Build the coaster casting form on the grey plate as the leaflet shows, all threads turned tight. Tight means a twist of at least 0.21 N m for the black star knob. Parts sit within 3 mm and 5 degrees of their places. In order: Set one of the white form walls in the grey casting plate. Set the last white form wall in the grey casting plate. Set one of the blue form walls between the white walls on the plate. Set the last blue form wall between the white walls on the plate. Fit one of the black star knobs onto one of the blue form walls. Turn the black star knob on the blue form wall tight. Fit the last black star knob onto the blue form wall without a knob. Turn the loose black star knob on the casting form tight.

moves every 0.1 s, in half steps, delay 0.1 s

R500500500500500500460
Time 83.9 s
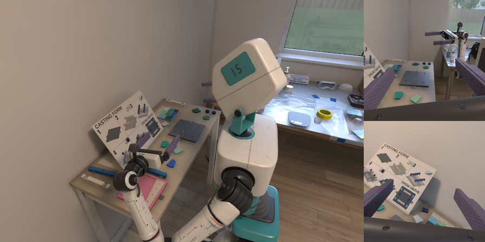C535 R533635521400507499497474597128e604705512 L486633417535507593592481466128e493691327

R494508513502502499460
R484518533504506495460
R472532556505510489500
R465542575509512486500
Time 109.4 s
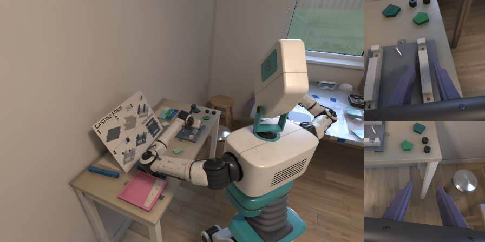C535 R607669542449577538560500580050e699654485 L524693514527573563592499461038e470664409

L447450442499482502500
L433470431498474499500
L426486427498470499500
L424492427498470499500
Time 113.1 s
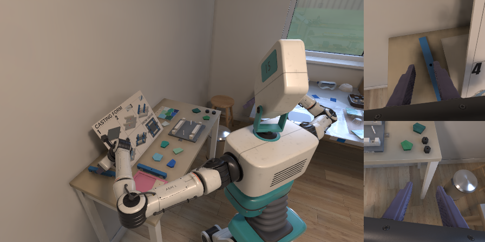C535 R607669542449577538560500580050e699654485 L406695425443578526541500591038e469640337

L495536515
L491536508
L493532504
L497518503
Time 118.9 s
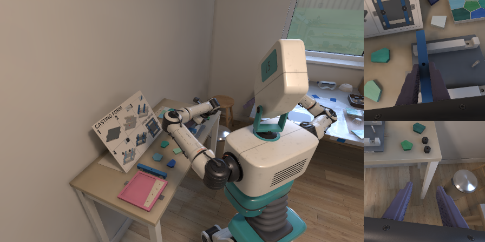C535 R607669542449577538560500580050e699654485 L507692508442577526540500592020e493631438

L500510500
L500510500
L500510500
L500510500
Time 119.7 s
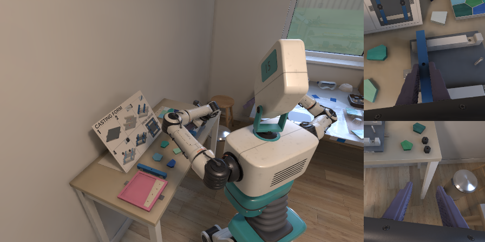C535 R607669542449577538560500580050e699654485 L507696508442577526540499592020e493634439

L500510500
L500510500
L500510500
L500510500
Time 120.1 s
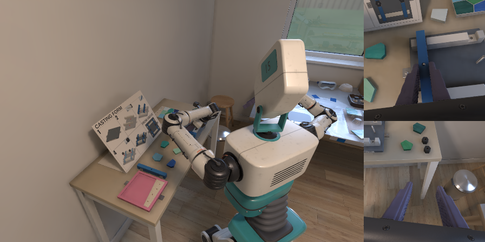C535 R607669542449577538560500580050e699654485 L507699508442577526540499592020e493635439

L500510500
L500510500
L502508501
L502506501
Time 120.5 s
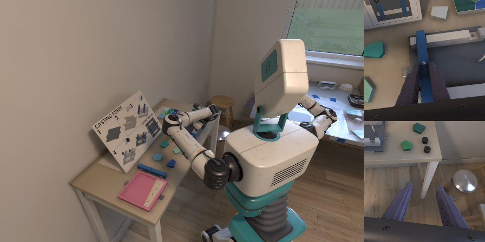C535 R607669542449577538560500580050e699654485 L507701508442577526540500592020e493636439

hold
hold
L500500500
hold
hold
hold
L500500500500500500522
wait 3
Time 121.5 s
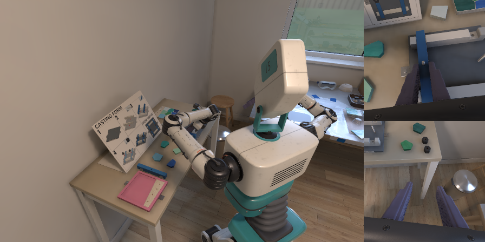C535 R607669542449577538560500580050e699654485 L507701508442577526540499592038e493636439

hold
hold
L502494501500500500508
L507476496
R493500496500502500492 L509454490500502500500
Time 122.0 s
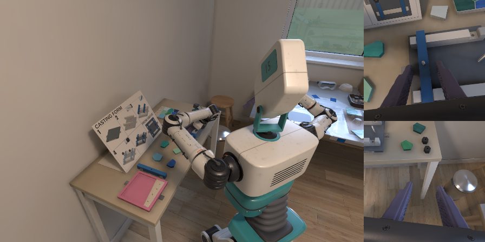C535 R607669542449577538560500580050e699654485 L507700508442577526540500592050e494635439

R473502485500506500500 L498434479500508500500
R449506476500510500500 L479430466500516500500
R427510465500516500500 L455444457498526499500
R415510457500520500500 L438460450498534499500
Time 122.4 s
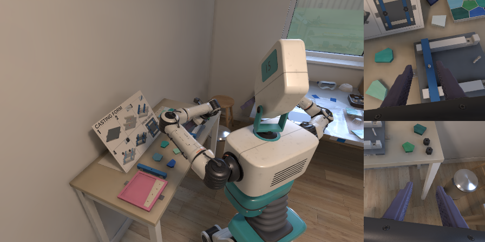C535 R599670539451577541564500576042e691658491 L505686503444577531548499588050e484627430

R409510455500520500500 L430470447500536500500
R407510455500520500500 L430474447500534500500
R408510453500522500500 L430476447500534500500
R408510453500522500500e383488542 L431476445500534500500
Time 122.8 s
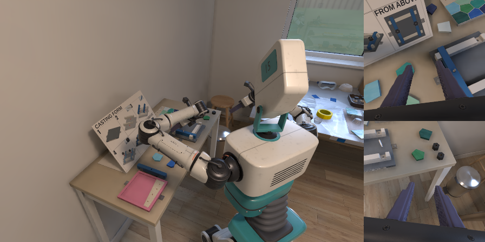C535 R579672529458577548576500565042e666662503 L490679491455577545570499571050e466627403

R408510453500520500500e391460534 L431474445499534502500
R412510454500520500500e398444525 L431474445499534502500
R412510454499520502500e397436515 L433476446498534499500
R417510456499518502500e402436506 L436478449500532500500
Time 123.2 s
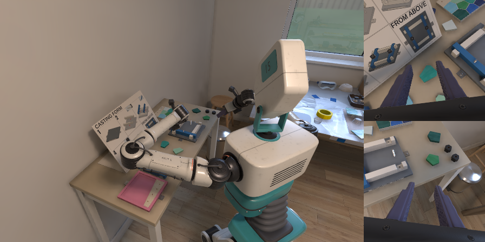C535 R559674518467577555585500552042e642651509 L475674479468577555586500551050e460632373

R433508465500514500500e419440498 L448482459500526500500e506524412
R453506475500510500500e444452493 L465486472499520502500
R477502487e476474497 L483490487499510502500
R495504496e496496499
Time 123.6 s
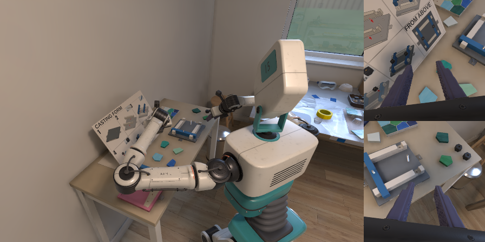C535 R546676511473576559590499543042e629641508 L466670471478576561594500534050e461635359

R501502502498500501500 L499502502
hold
R500496500
hold
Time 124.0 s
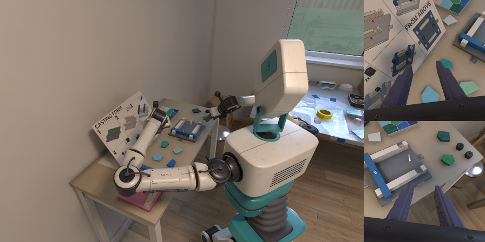C535 R546676511472577558590500543042e629641508 L465670471478577560594500534050e461636360

hold
B500500504
B500500512
B500500523
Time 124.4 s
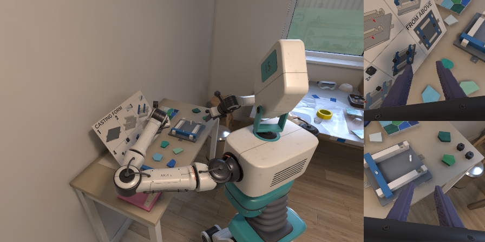C535 R544676511471577557589500545042e628641508 L464670469477577560593500536050e461636358

R499500498 L499500498 B500500535
B500500545
R498500499 B500500554
R498500499 B500500561
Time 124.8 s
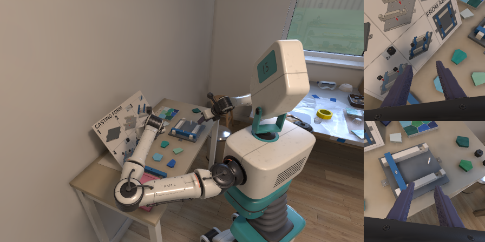C535 R529676503464577553583500556042e612641511 L455670451469577556588500548050e467636340

L499500498 B500500567
B500500572
B500500576
B500500577
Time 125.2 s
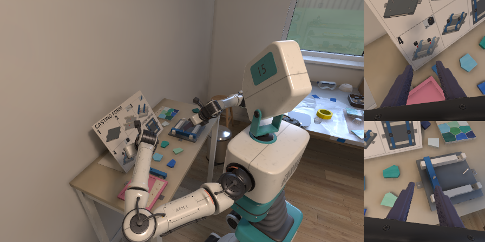C535 R506676485453577544569500573042e585641512 L446670418458577548575500566050e482636313

R498500499 B500500577
B500500576
R500500500 B500500572
B500500567
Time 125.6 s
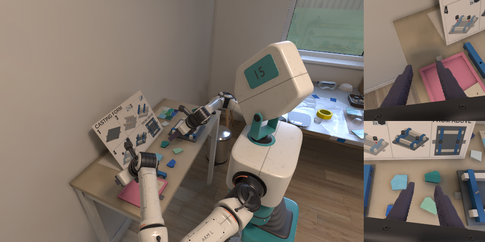C535 R487676462445577532550500587042e558641506 L444670383448577538558500581050e503636289

B500500561
B500500553
R502500501 L499500502 B500500544
B500500534
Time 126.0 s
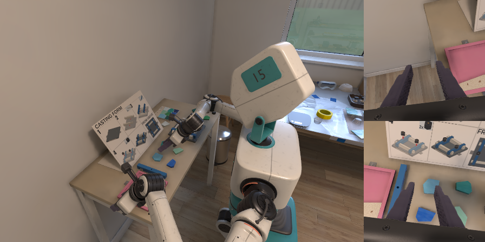C535 R477676443440577522535500594042e539641498 L448670358442577528544500590050e522636275

R501500502 B500500523
L499500502 B500500512
R499500502 L499500504
R499500502
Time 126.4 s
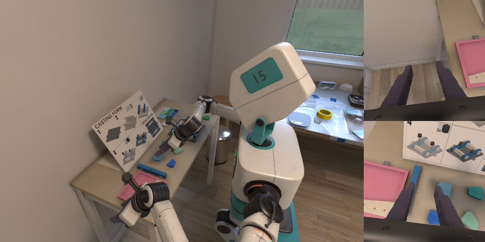C535 R475676438439577520530500595042e535641496 L449670352441577526540500592050e527636272

hold
hold
hold
R490520491500504500495e492494485
R479540481500508500500e485492474
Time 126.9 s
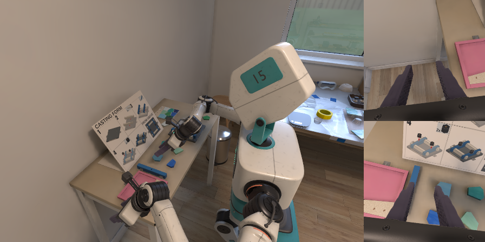C535 R475676438439577520531500595042e534641495 L449670352441577526540500592050e526636272

R468558474500510500500e477506459
R465568472500512500500
R470566480500508500500
R480550490499504502500
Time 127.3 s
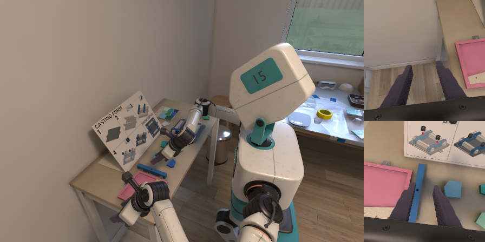C535 R468690433441577525539499592037e530645487 L449670352441577525540500592050e526636272

R490528497499502502500
hold
hold
hold
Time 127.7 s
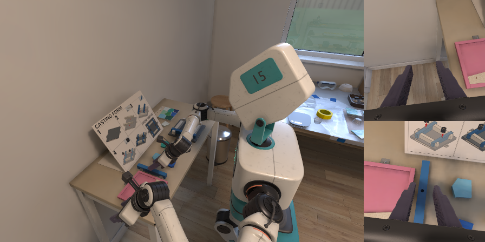C535 R466695432441577526540500592037e529647486 L449670352441577526540500592050e526636272

R499506502
R499516504
R498522506
R496520505
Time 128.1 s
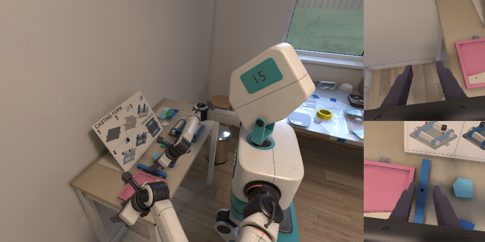C535 R466698432441577526540500592037e530648487 L449670352441577526540500592050e526636272

R496520505
R496520505
R496520505
R495516503
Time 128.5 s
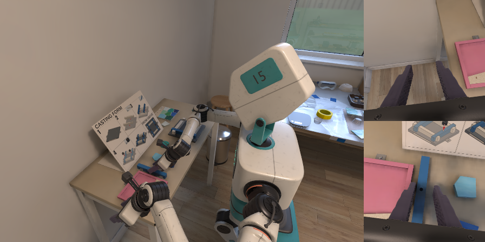C535 R465702434441577526540500592037e530650487 L449670352441577526540500592050e526636272

R498510501
R500504500
hold
R500500500500500500463
hold
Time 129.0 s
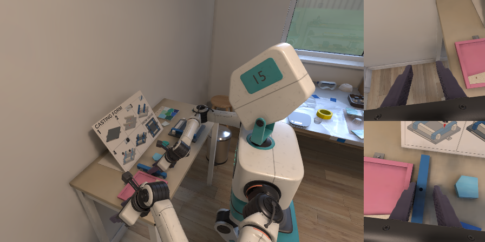C535 R465703434441577526540500592037e530651487 L449670352441577526540500592050e526636272

hold
hold
hold
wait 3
R505474497
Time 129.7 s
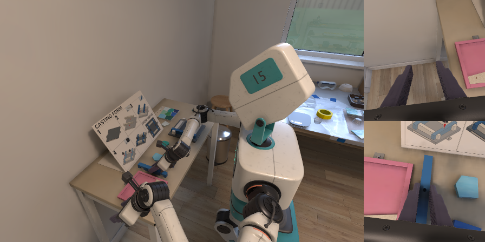C535 R465703434441577526540500592020e530651487 L449670352441577526540500592050e526636272

R513448498
R525430514
R538428534
R544448562
